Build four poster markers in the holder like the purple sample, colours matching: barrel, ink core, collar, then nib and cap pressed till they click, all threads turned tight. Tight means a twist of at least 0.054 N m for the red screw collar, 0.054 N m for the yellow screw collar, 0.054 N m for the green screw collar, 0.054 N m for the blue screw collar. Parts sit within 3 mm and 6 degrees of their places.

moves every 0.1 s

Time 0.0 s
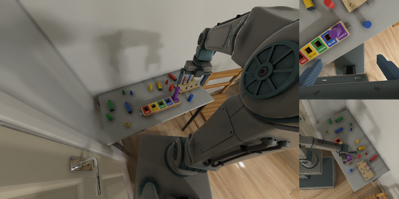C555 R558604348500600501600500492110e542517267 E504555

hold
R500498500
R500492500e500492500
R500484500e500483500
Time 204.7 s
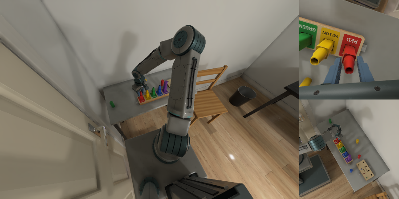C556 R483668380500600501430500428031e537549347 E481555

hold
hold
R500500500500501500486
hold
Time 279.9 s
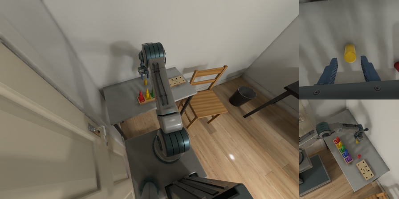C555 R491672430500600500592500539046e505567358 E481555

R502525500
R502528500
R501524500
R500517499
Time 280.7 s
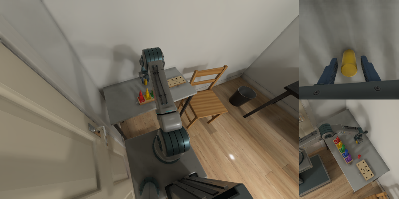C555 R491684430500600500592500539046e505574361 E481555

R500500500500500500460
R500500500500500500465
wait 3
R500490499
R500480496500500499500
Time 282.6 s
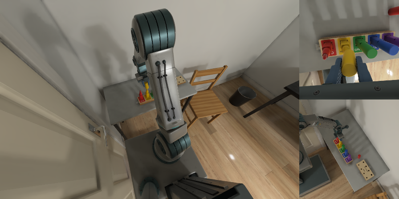C555 R495648385513599506591485539027e503531321 E481555

R500514499
hold
hold
hold
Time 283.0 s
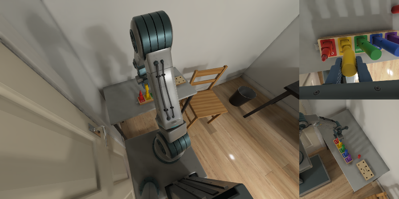C555 R495651385514599506591485539027e502532322 E481555

hold
hold
R500506500
R499511501
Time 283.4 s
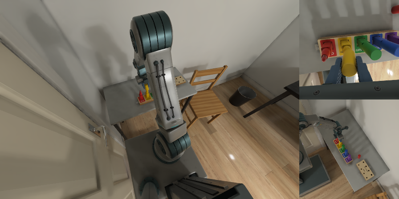C555 R495652385514599506591485539027e502532323 E481555

R499513501
R500511500
R500509499
R499508499
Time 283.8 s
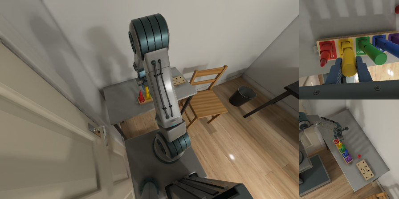C555 R495656385514599506591485539027e501534325 E481555

R499505499
R500502500
R501501501
R502501501
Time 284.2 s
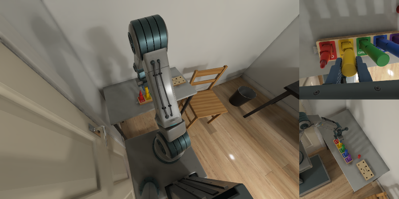C555 R495658385514599505591485539027e500535326 E481555

R503501501
R503501501
R503502501499500503500
R502502501497500506500
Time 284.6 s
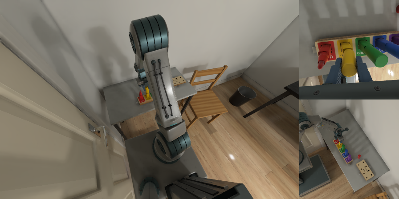C555 R496659385512599505591487539027e502535327 E481555

R501502501496500509500
R500502500496500510500
R499501500
R499500500499500503500
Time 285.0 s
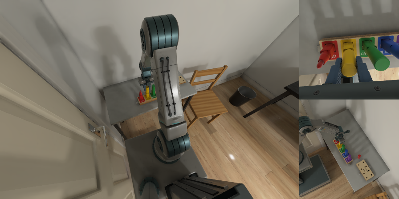C556 R496659385501600500592499539027e508535330 E481555

hold
R500500500500500500500
hold
hold
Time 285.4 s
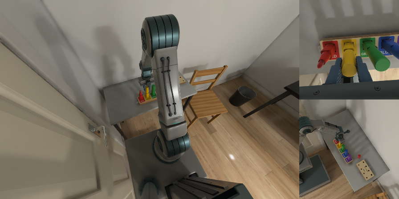C555 R496659385501600500592499539027e509535330 E481555

R500505500
R501510500500500501500
R500512500
R500510499
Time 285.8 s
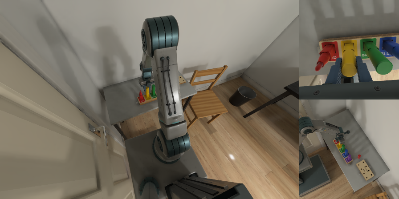C555 R496662386500600500592500539027e509536332 E481555

R500511500
R500513500
hold
hold
R500505500
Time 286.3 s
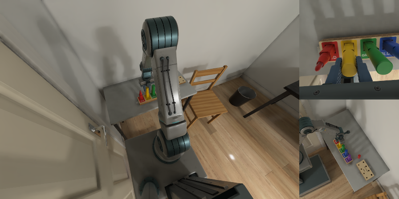C555 R496662386500600500592500539027e509537333 E481555

R499498501
R499496501
hold
hold
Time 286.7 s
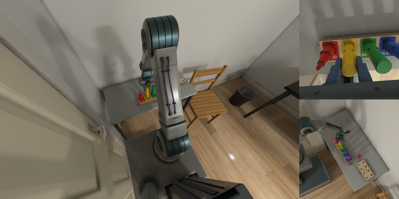C555 R496661386500600500592500539027e509536331 E481555

hold
R500501500
R500503499500500500513
hold
hold
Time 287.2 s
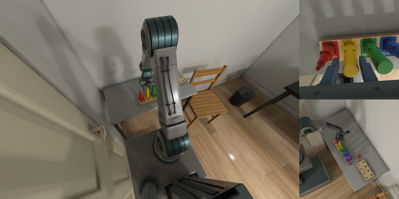C556 R496662385500600499592500539040e509536331 E481555

hold
hold
hold
hold
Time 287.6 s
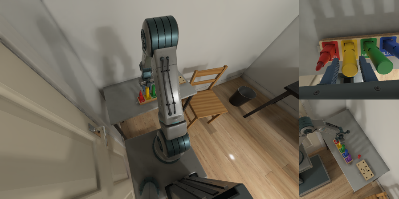C555 R496662385500600500592500539040e509536331 E481555

R501489500
R501477502
R506462507500498500500
R512457515500496500506
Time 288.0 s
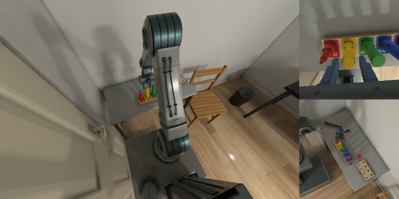C555 R497653386500600500592500540040e511533327 E481555

R524474529500494500500
R535499541500493500500
R539520546500493500500
R539529545500492500500
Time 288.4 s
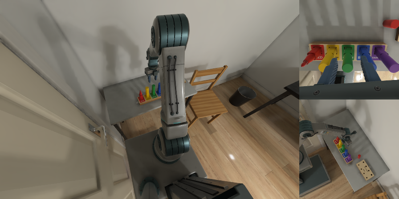C556 R507648399500600500588500547046e517536333 E481555

R537533543500492500500
R537535543500492500500
R535535542501493500500
R533532539501494500500
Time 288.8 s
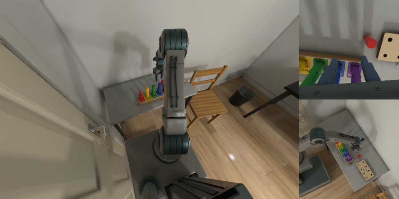C556 R525663419500600499582500558046e524552350 E481555

R526525531501496500500
R518517521
R509508510501499500500
R503503503
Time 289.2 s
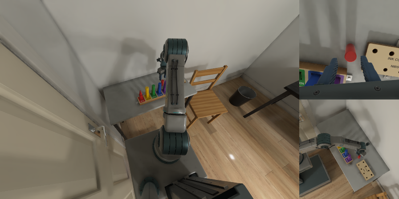C556 R533670428500600500579500561046e529562357 E481555

hold
R499500500500500500500
hold
hold
R501508500
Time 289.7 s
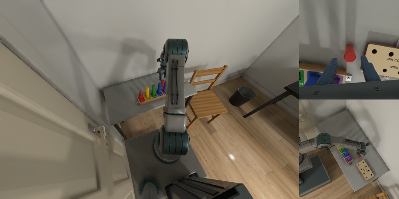C555 R533670428500600500579500561046e530562357 E481555

R501516500
R502525499
R501528500
R500525499
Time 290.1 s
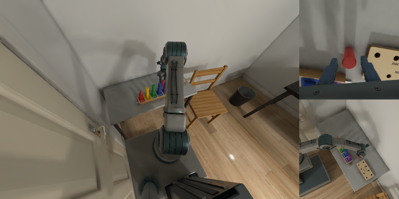C555 R533679428500600500579500561046e530567360 E481555

R500517500
R500509500
R500503500
hold
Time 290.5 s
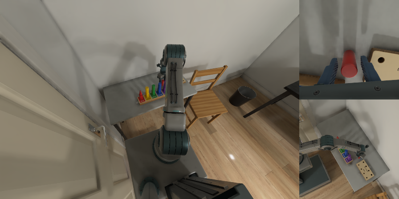C555 R533684429500600500579500561046e530570361 E481555

R500500499500500500460
R500500500500500500460
R500500500500500500466
hold
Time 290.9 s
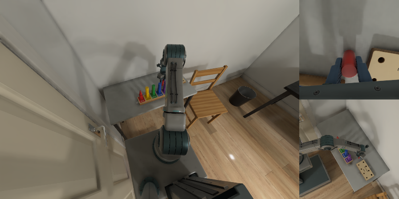C555 R533684428500600500579500561027e530570361 E481555

hold
hold
R500489500
R499476499
R493460493501502499500
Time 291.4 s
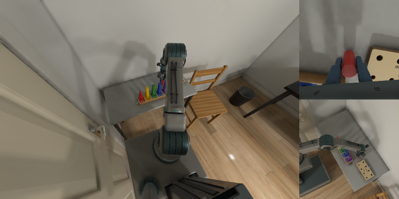C556 R533680428500600500579500561027e530567360 E481555

R485451486501503498500
R475449478501504498500
R468453471501505498500
R463460465501506497500
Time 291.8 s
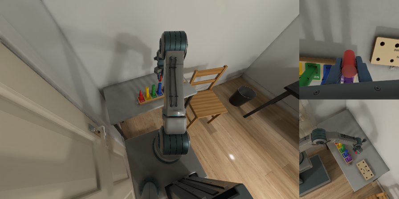C556 R524660420503600502582497557027e523550348 E481555

R460466462501506497500
R458470460501506496500
R458472459501506496500
R457472459502506497500
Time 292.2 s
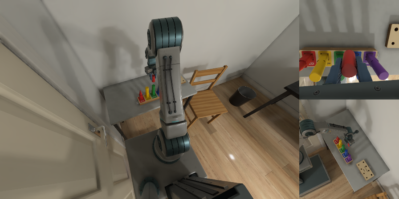C556 R509648406507600504586492550027e512536332 E481555

R457473459502506497500
R456477458501506497500
R456487459500505497500
R464510465500504498500
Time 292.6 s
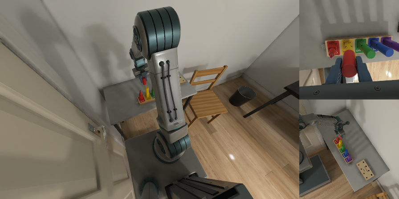C555 R491638388512599506590487542027e505529317 E481555

R474530475500503499500
R487537487500502499500
R495530495
R500516499
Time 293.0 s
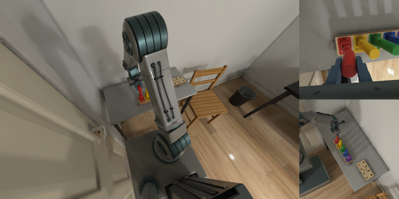C556 R482651379515599505591485539027e498532319 E481555

R501505500
hold
hold
R500505501
